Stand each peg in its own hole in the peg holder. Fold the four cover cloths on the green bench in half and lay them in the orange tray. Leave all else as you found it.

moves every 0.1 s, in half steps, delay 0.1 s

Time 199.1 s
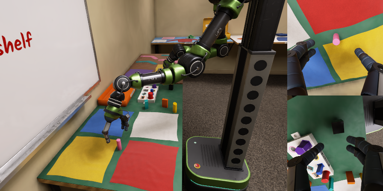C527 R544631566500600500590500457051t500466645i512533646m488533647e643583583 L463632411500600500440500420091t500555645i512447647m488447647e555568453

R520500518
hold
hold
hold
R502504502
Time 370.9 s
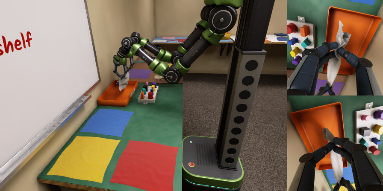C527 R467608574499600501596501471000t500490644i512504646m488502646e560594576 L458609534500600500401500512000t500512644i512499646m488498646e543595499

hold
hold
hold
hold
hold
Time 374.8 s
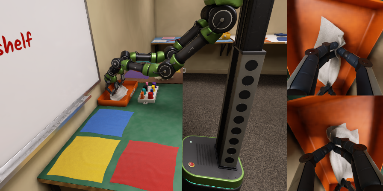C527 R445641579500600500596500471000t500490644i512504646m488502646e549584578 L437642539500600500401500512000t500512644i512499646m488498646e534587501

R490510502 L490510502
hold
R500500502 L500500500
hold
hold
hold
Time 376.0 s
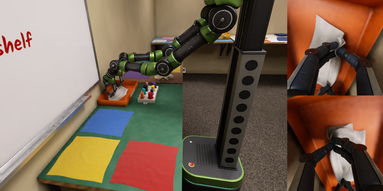C527 R442644580500600500596500471000t500490644i512504646m488502646e545580578 L434645539500600500401500512000t500512644i512499646m488498646e531583502

R493510506 L491510498
R495510505 L493512497
R499512504 L495510497
R501510504 L497510497
R501508504 L499510496
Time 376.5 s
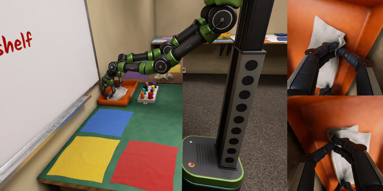C527 R440647582501600500596499471000t500490644i512504646m488502646e542576579 L431648539500600499401500512000t500512644i512499646m488498646e528580503

R503506503
R502502502 L502504498
hold
hold
hold
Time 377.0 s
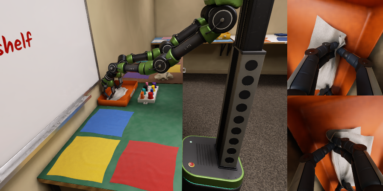C527 R440649582501600500596499471000t500490644i512504646m488502646e541574579 L431650539500600499401500512000t500512644i512499646m488498646e527579503

Ri500496498 Lm500503498
Rt500501499i500501499m500502499 Lt500499499i500499499m500498499
Rt500493501i500510501m500512501 Lt500505501i500488501m500488501
Rt500488501i500516501m500518501 Lt500510501i500482501m500483501
Rt500488501i500515501m500517501 Li500483501m500484501
Rm500510500
hold
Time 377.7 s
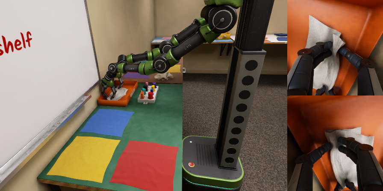C527 R439649582501600500596499471022t500479645i512518647m488518646e541574579 L431650538500600499401500512022t500521645i512482647m488482646e527579503

hold
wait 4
R506496501 L504494499
hold
hold
hold
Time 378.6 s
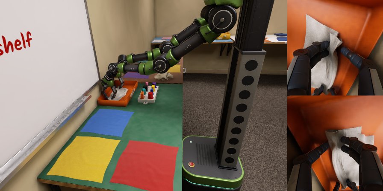C527 R440649582501600500596499471026t500478645i512521647m488521646e542575579 L431649538500600499401500512026t500522645i512479647m488479646e527579503

hold
R504492499 L504492499
R504486499 L504486499
R504476499 L504476499
R506470501 L504470499
R504466501498500502500 L504464499
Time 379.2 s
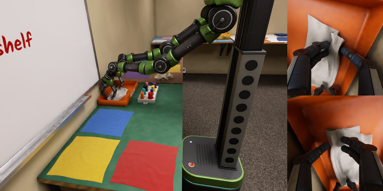C527 R440647582501600500596499471026t500478645i512521647m488521646e542575579 L431647538500600499401500512026t500522645i512479647m488479646e528580502

R504464501 L504462499
R504460501 L504458499502500500500
R506454501 L504454499
R508444500 L506444499
R510436500 L508434498
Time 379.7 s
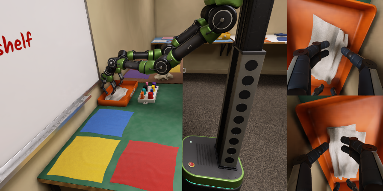C527 R440639582499600499596500471026t500478645i512521647m488521646e544578579 L431639538500600500401500512026t500522645i512479647m488479646e529581502

R510428498 L510428498
R512428497 L512428497
R510436498 L508434498t500501500
R508450498 L504442499
R506470499 L500464500t500504501
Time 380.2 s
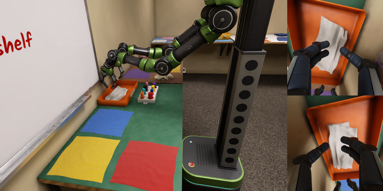C527 R442625582499600500596501471026t500478645i512521647m488521646e545580579 L433626538500600501401500512024t500519645i512479647m488479647e530582502

hold
L500494500t500504501
Lt500503500
Lt500503500
hold
Lt500503500
hold
R500500502
Lt500503500
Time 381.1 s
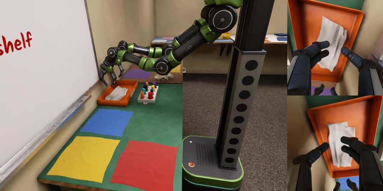C527 R442623582500600499596500471026t500478645i512521647m488521646e545580579 L433623538500600500401500512026t500522646i512479647m488479647e529582502

hold
R500498500
hold
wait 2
R510500498 L505498497
R515502495 L513500495
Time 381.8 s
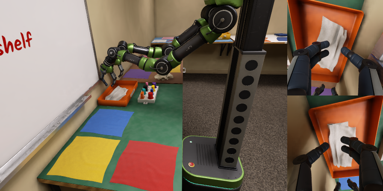C527 R442623582500600499596500471026t500478645i512521647m488521646e545579579 L433623538500600500401500512026t500522645i512479647m488479647e529582502

R526506490502500500500 L524506489498500500500t500503500
R532510487 L534512486t500500499
R535518484 L533520484t500498500
R533524483 L530526485
R530530479 L522530487
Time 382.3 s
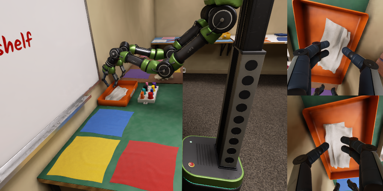C527 R446625580500600500596500471026t500478645i512521647m488521646e549584578 L437625536500600500401500512028t500524645i512479647m488479647e533587500

R528532479 L518532488t500499500
R522528481 L516528488
R519522486 L512522491
R512512491
L505506497
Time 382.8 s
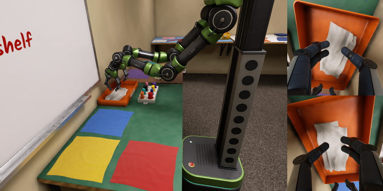C527 R451631576500600500596500471026t500478645i512521647m488521646e554589577 L441631534500600500401500512027t500522645i512479647m488479647e537591498

hold
hold
hold
R504506499 L500506498
R507514496500498500500 L499514494500502502500t500501500i500499500m500499500
R511528495 L495528487
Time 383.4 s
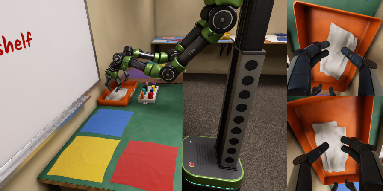C527 R452632576500600500596500471026t500478645i512521647m488521646e554589576 L441632533500600500401500512026t500522645i512479647m488479647e538591498

R513538493500496502500 L494538481501504504500i500498500m500498500
R515544493501496504500 L491544479t500501500m500499500
R515546493501496504500 L493546479501504504500
R513542493 L494544483
R509538496500498502500 L497540486
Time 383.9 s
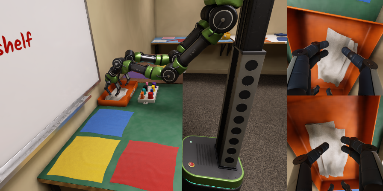C527 R454640575499600501596501473026t500478645i512521647m488521646e558592576 L439640530498600500401498514029t500524645i512477647m488477647e538593496

R506536499 L498536492500502502500
R504532499 L501532496
R502526500 L502526500
R502520500 L502520500
hold
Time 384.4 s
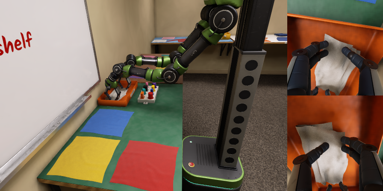C527 R455647574498600501597502474026t500478645i512521647m488521646e559594576 L439648528497600500401497516030t500524645i512477647m488477647e539593495

L502504500
hold
hold
hold
R502500500
R502502500 L502500502
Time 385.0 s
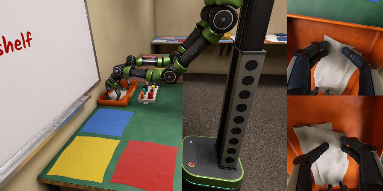C527 R455649574498600501597502474026t500478645i512521647m488521646e560594576 L439649528497600500401497516030t500524645i512477647m488477647e539593495

R502506502 L502504502
R502506502 L502506500
R502508502 L502508500
R502508500 L502508500
R502508500 L502508500
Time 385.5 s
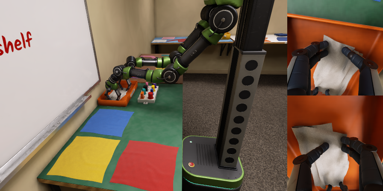C527 R455650574498600501597502474026t500478645i512521647m488521646e560594576 L439651528497600500401497516030t500524645i512477647m488478647e539593495

R502508500 L502508500
R502510500i500501500
R502508500m500501501
Rt500502500i500499501m500499501
Rt500505499i500497500m500497500 Lt500496499i500503500m500503500
Rt500511496i500493498m500493498 Lt500491498i500506499m500506499
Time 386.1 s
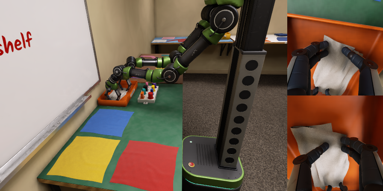C527 R455651574498600501597502474025t500478645i512520646m488520646e559593576 L439651528497600500401497516029t500524645i512478646m488478646e538593495

Rt500514495i500490497m500490497 Lt500489496i500508498m500508498
Rt500512495i500491497m500491497 Lt500489497i500509498m500508498
Rt500507498i500493499m500494499 Lm500506499
Rt500502500i500497500 L504504499t500497500
R502502502t500498502i500500501m500500501 L504504499t500500501i500500501m500501501
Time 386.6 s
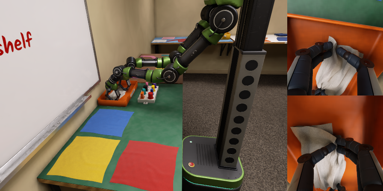C527 R455652574498600501597502474000t500493640i512509643m488509643e559594576 L438651528497600500401497516007t500511642i512488644m488487644e538593495

R502504502t500497503i500502502m500502502 Lt500502502m500499502
Rt500496503i500503502m500503502 L502506500t500503502i500498502m500498502
R502506500t500495502i500503502m500504502
R502508500t500496502i500503502m500503502 Lt500503501
Rt500496502i500503502m500503502 Li500498501m500497501
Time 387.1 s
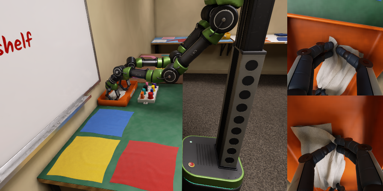C527 R455651574498600501597503474000t500491642i512509644m488509644e559593576 L438651528497600500401497516007t500512644i512488645m488489645e538593495

Rt500496502i500504502m500504502 Lt500503501i500497501
Rt500495502i500505502 Li500497502m500497502
Rt500494502i500506502m500505502 Lt500503502i500497502m500496502
R504508501t500493502 Lt500499500i500499501m500499501
Rt500493503i500507503m500506503 Lt500496499i500502500m500502500
R504508501t500493503i500507503m500507503
Rt500494503i500507503m500507503 Lt500498499i500501500m500501500
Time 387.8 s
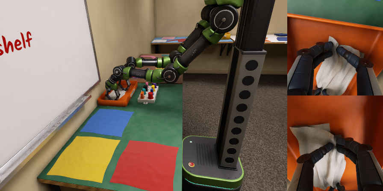C527 R454651574497600501597503474007t500487644i512511645m488511645e559593576 L438651528497600500401497516008t500513644i512488645m488488645e538593495

Rt500494503i500507503m500507503 Lt500501501i500499501m500499501
Ri500507502m500507502 Lm500498501
Rt500495502i500507502 Lt500502501i500498501
Ri500507502m500506502
Lt500503501i500497501m500497501
Rm500505502
Lm500497502
hold
R506510499t500506499i500496500m500496500 Lt500499500i500500501m500500501
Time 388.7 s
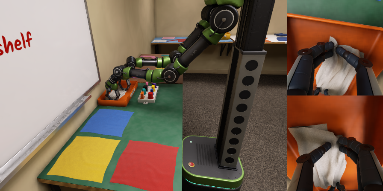C527 R454650574497600501597503474016t500483646i512516647m488515647e559593576 L438651528497600500401497516006t500512644i512489645m488489645e538593495

R506508499t500507499i500495500m500495500 L504506499t500496499i500502500m500502500
Rt500507499i500495500m500495500
R504506501t500506500i500495500m500495500 Li500502500
Rt500505500i500495500m500495500 Lt500498499i500502500m500501500
Rt500505500i500496500m500496500
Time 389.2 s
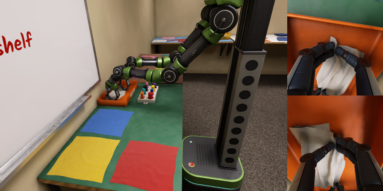C527 R454651574498600501597503474002t500491645i512510646m488509646e559594576 L438651528497600500401497516001t500509643i512491645m488491645e538593495

Rt500505500i500495500m500495500 L504506499m500501500
Rt500505500i500495500m500495500 Lt500498500
Rt500500499i500495500m500494500
Rt500500499i500494499m500493499
Rt500505498i500497498m500497498 Lm500501500
R502506502t500510497i500496498m500496498 Lt500498499i500502500
Rt500512496i500495497m500494497 Lm500502500
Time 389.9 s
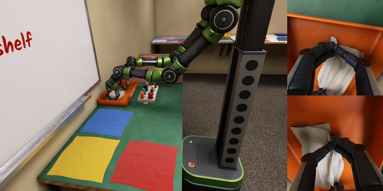C527 R455650574497600501597503474000t500491646i512504647m488504647e559594576 L438651528497600500401497516000t500508643i512492645m488492645e538593495

hold
hold
Lt500497499
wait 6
R504506499
hold
hold
hold
hold
hold
R502502500 L502500500
R502496500 L502496500500500498500
R498488500500500498500 L502488500
R496480501 L500480500500500498500
